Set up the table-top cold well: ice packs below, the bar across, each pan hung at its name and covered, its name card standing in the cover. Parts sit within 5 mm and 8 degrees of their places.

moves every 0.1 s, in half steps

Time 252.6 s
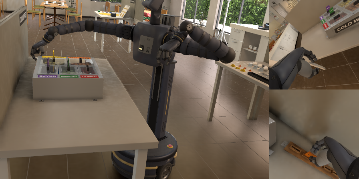C521 R339636724500600500403500474015t515532624i523562625m507562626r490540566l479539560e419577789 L549593604500600500587500549024t515473624i523433626m507434626r490460566l479461559e641579631

hold
hold
R500500500
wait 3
R502502499t500505500i500495500m500494499
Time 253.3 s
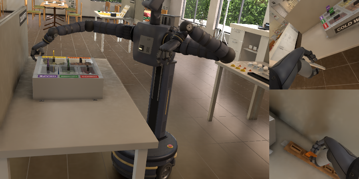C521 R339637724500600500403500474015t515532624i523562625m507562626r490540566l479539560e419578789 L549593604500600500587500549024t515473624i523433626m507434626r490460566l479461559e641579631

hold
R500502500t500505500i500495500m500494500
Rt500505500i500495500m500495500
Rt500504500i500495500m500495500
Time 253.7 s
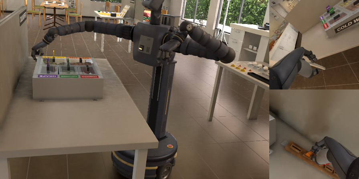C521 R339637724500600500403500474002t515538625i524555626m507555626r490540566l479539560e419578789 L549593604500600500587500549024t515473624i523433626m507434626r490460566l479461559e641579631

Rt500501500i500495500m500497500
Rt500505498i500498499m499498499
R500498500t501511496i499497498m499496497r500500497l500500498
R500484500t502516494i498495497m499494496
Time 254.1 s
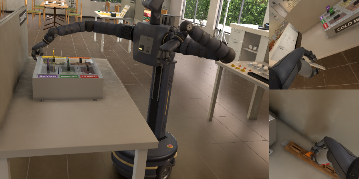C521 R339637724500600500403500474000t515539624i524554625m506554625r490540564l479539558e419578789 L549593604500600500587500549024t515473624i523433626m507434626r490460566l479461559e641579631

R503468501r500500497l501500497
R515456503500498500500t501514495i499493497r500500497
R528456505502494499500r500500497l501501497
R541482508502488499500r500500497
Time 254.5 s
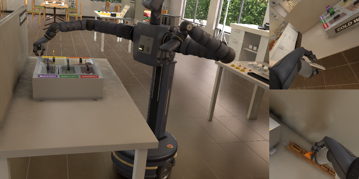C521 R343628725500600501404500471000t515539624i524554625m506554625r490540561l479540555e420576792 L549593604500600500587500549024t515473624i523433626m507434626r490460566l479461559e641579631

R548510508499486498500
R541522508499488498500i498494498m500493497r500501497l500500498
R527516504500492500500
R513508500500496500500
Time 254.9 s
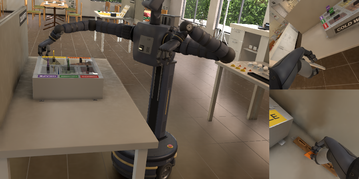C521 R351632726500600500407500464000t515540624i524554625m507554625r491541558l479540553e423577799 L549593604500600500587500549024t515473624i523433626m507434626r490460566l479461559e641579631

Rr499501498l500501498
hold
hold
Ri498493497r500502499l500501499
hold
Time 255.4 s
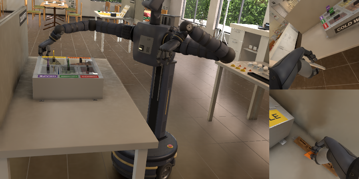C521 R351632726500600500407500464000t515539624i523554625m507554625r490543556l478542551e423577799 L549593604500600500587500549024t515473624i523433626m507434626r490460566l479461559e641579631

B496500500
B483500500
R502498504 B467500500
R507494508 B456500501
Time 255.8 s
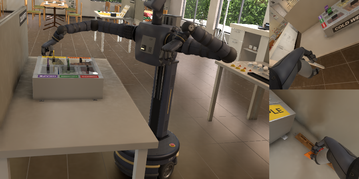C521 R357633732501600501407501464000t515539624i523554625m507554625r490543556l478542551e428577804 L554594610500600501587500549024t515473624i523433626m507434626r490460566l479461559e645579636

B455500501
B462500501
B476500501
hold
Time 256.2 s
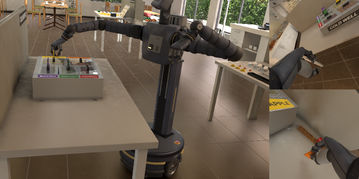C521 R368632743500600500407500463000t515539624i523554625m507554625r490543556l478542551e439577815 L566593621499600500587501550024t515473624i523433626m507434626r490460566l479461559e657579647

hold
hold
hold
hold
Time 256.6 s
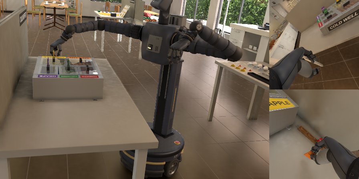C521 R367632742500600500407500463000t515539624i523554625m507554625r490543556l478542551e439577815 L565593620500600500587500550024t515473624i523433626m507434626r490460566l479461559e657579647

hold
hold
hold
hold
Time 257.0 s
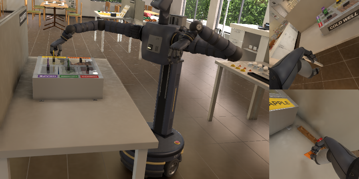C521 R367632742500600500407500463000t515539624i523554625m507554625r490543556l478542551e439577815 L565593620500600500587500550024t515473624i523433626m507434626r490460566l479461559e657579647

hold
R504478495
R511454487
R529432466500502500500
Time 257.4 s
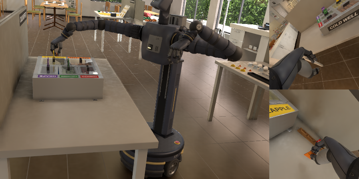C521 R369626740500600500407500464000t515539624i523554625m507554625r490543556l478542551e439576815 L565593620500600500587500550024t515473624i523433626m507434626r490460566l479461559e657579647

R550420441
R565420422499504503500
R573430413e484468454
R579440407501504502500
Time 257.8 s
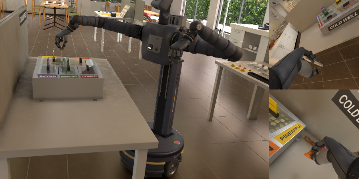C521 R383610723499600500406499466000t515539624i523554625m507554625r490543556l478542551e436572808 L565593620500600500587500550024t515473624i523433626m507434626r490460566l479461559e657579647

R581446406500506500500
R582452404498506501500
R584454403
R586458402501504502500e494462408
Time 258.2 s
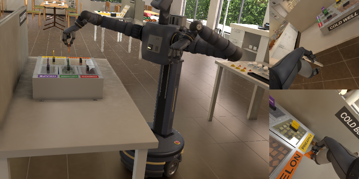C521 R401599702497600499405497469000t515539624i523554625m507554625r490543556l478542551e433565792 L565593620500600500587500550024t515473624i523433626m507434626r490460566l479461559e657579647

R585460400501504502500e500458400
R585464400499504503500e507462399
R584472403498504501500e513468398
R573490415500504500500
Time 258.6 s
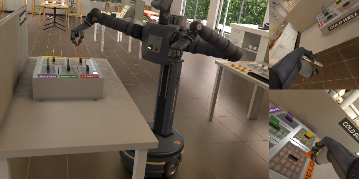C521 R419593680496600499404496473000t515539624i523554625m507553625r490543556l478542551e434557770 L565593620500600500587500550024t515473624i523433626m507434626r490460566l479461559e657579647

R559506432500504500500
R533522460
R512528484i499494498
R500522500
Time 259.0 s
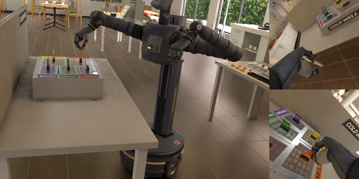C521 R425597673496600499403496474000t515540624i523554625m507553625r490543556l478542551e436557759 L565593620500600500587500550024t515473624i523433626m507434626r490460566l479461559e657579647

R499512503
hold
R500502500
R500502500
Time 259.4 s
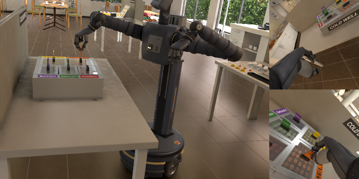C521 R425598673496600499404496474000t515540624i523554625m507554625r490543556l478542551e436558760 L565593620500600500587500550024t515473624i523433626m507434626r490460566l479461559e657579647

hold
hold
hold
R502506499501496502500
R502512499501492502500
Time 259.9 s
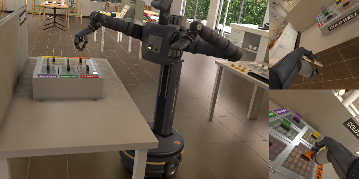C521 R425599673495600499404495473000t515540624i523554625m507554625r490543556l478542551e435559760 L565593620500600500587500550024t515473624i523433626m507434626r490460566l479461559e657579647

R502518499
R500520500
R500520500
R500516500
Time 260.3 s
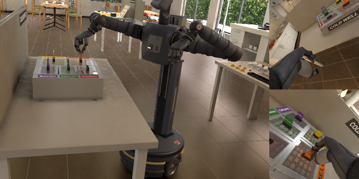C521 R425603673495600499405495471000t515540624i523554625m507554625r490543556l478542551e435561760 L565593620500600500587500550024t515473624i523433626m507434626r490460566l479461559e657579647

R500512500e500500500
R500510500e500500500
Re500500500
hold
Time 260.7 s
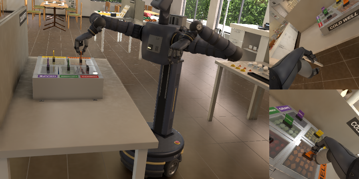C521 R425605673495600499405495471000t515540624i523554625m507554625r490543556l478542551e435561760 L565593620500600500587500550024t515473624i523433626m507434626r490460566l479461559e657579647

R500500500
hold
Rt501510497i499495498m499494497
Rt500503499i500498499m500498499
R500498500t500499500i500501500m500501500
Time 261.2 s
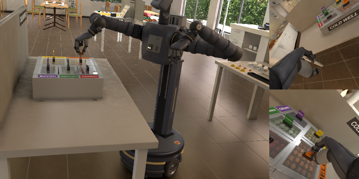C521 R425605673495600499405495471001t515539624i524554625m507554625r490543556l478542551e435561760 L565593620500600500587500550024t515473624i523433626m507434626r490460566l479461559e657579647

Rt500498500i500502500m500502500
R500496500t500497500i500504500m500503500
Rt500496500i500505500m500504500
R500494500t500496500i500505500m500506500r500498504l500498504
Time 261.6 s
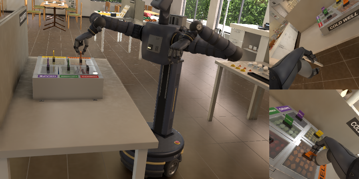C521 R425605673495600499405495471009t515535624i524559625m507558625r490543556l478542551e435561760 L565593620500600500587500550024t515473624i523433626m507434626r490460566l479461559e657579647

R501478502t500497500l500499503
R497458504t500498500r500498507l501498505
R475444518r500500504
R449446536r500500502l500500502
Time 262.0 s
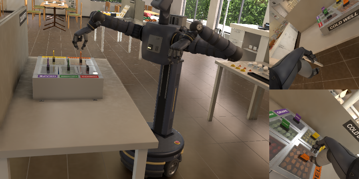C521 R422595675495600499405495471014t515532624i524561625m507562625r490541562l479539556e435558762 L565593620500600500587500550024t515473624i523433626m507434626r490460566l479461559e657579647

R420472559499502498500r500500502l500500502e489496565
R399502575e487512577
R392520581r500500502l500500502e488522579
R392528578501500497500r500500502l500500502e492528573
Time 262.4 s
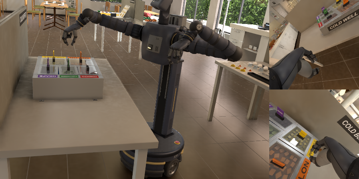C521 R401596691496600499404496471014t515532624i524561625m507562625r490541564l478539558e433560777 L565593620500600500587500550024t515473624i523433626m507434626r490460566l479461559e657580647

R394530578e495528566
R394532578500502500500r500499501e497526554
R394534578500502500500e500522546
R396536577
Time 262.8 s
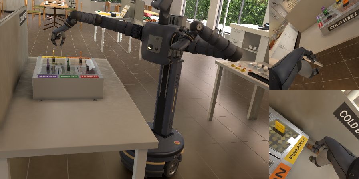C521 R378603708498600500404498472014t515532624i524561625m507562625r490540566l478539559e432565789 L565593620500600500587500550024t515473624i523433626m507434626r490460566l479461559e657580647

R396538577500502500500
R396538577499502498500
R398540576
R399542575500502500500
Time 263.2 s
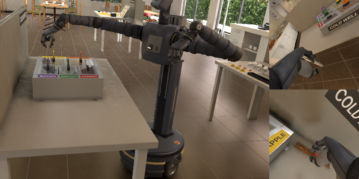C521 R356612725499600499404499473014t515532624i524561625m507562625r490540566l478539559e432571793 L565593620500600500587500550024t515473624i523433626m507434626r490460566l479461559e657579647

R400548572e497514481
R405552567500502500500
R421552556
R444556539
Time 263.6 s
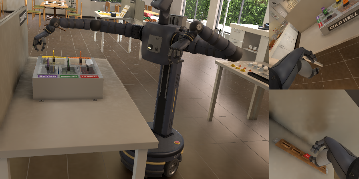C521 R338623739500600500403500474014t515532624i524561625m507562625r490540566l478539559e431575786 L565593620500600500587500550024t515473624i523433626m507434626r490460566l479461559e657580647

R469548519
R491536505
R500518500
R502506499
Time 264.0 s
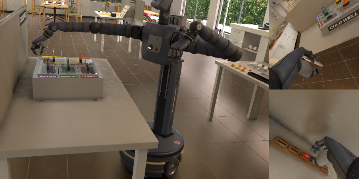C521 R335629740500600500403500474014t515532624i524561625m507562625r490540566l478539559e431579782 L565593620500600500587500550024t515473624i523433626m507434626r490460566l479461559e657580647

hold
R499500498502500499500
hold
hold
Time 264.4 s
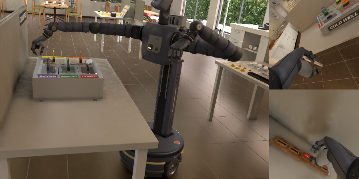C521 R335630740500600500403500474014t515532624i524561625m507562625r490540566l478539559e431579781 L565593620500600500587500550024t515473624i523433626m507434626r490460566l479461559e657580647

R501506502
R501514502
R501524502
R499528498
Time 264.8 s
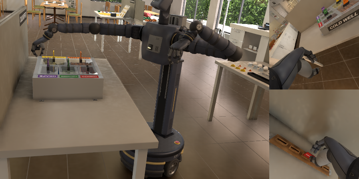C521 R335633740500600500403500474014t515532624i524561625m507562625r490540566l478539559e431581781 L565593620500600500587500550024t515473624i523433626m507434626r490460566l479461559e657580647

R500526500
R502520499
hold
hold
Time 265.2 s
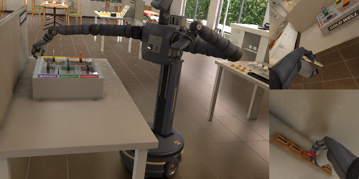C521 R335637740500600500403500474014t515532624i524561625m507562625r490540566l478539559e431583781 L565593620500600500587500550024t515473624i523433626m507434626r490460566l479461559e657580647

hold
R500502500t500505500i500496500m499495500
hold
R500502500t500505500i500495500m500495500
Rt500504500i500495500m500495500
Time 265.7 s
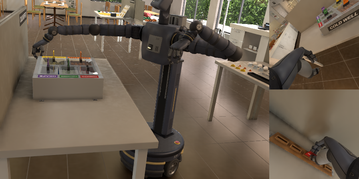C521 R335637740500600500403500474004t515537624i524557625m506556625r490540566l478539559e431583781 L565593620500600500587500550024t515473624i523433626m507434626r490460566l479461559e657580647

Rt500504500i500495500m500495500
Ri500495500m500495500
Rt500504499i499499500m500498499
R500498500t501510496i499497498m500497497r500501498l501500498
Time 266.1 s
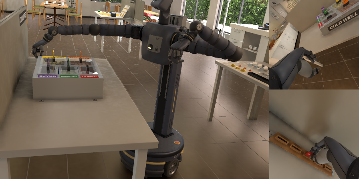C521 R335637740500600500403500474001t515538625i524554626m506554626r490540566l478539559e431583781 L565593620500600500587500550024t515473624i523433626m507434626r490460566l479461559e657580647

R500480500t501515494i498495497m499495496r500500497
R502456499t501515494i499494497m499494496r500500497l501500497
R512428489i499493497m499493497r500500497
R529412473r500500497l500500498
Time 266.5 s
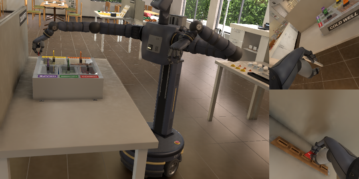C521 R337626738500600500403500474000t515540624i524554625m506554625r490540562l479539556e431579783 L565593620500600500587500550024t515473624i523433626m507434626r490460566l479461559e657580647

R554416448r500500497l500500498e506454533
R575432428r500500497l500501498
R585446418500500500500
R589456411498500501500r500501497l500501498
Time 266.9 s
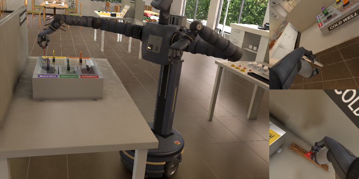C521 R353612723499600500403499474000t515540624i524554625m506554625r490540559l479540554e431571788 L565593620500600500587500550024t515473624i523433626m507434626r490460566l479461559e657579647

R590462410e501478488
R592464409500500500500e500476475
R592468409r499501499l500501498e501476463
R592472409500498500500e501478456
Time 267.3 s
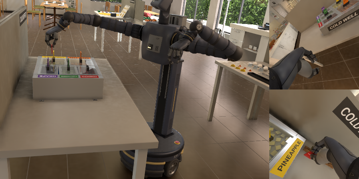C521 R372604703498600500403498474000t515540624i524554625m506554625r490541557l478541551e432566784 L565593620500600500587500550024t515473624i523433626m507434626r490460566l479461559e657579647

R591474408500498500500e504478448
R591474408r500502499e506478440
R594476409500500500500e510478433
R594476409e513478427
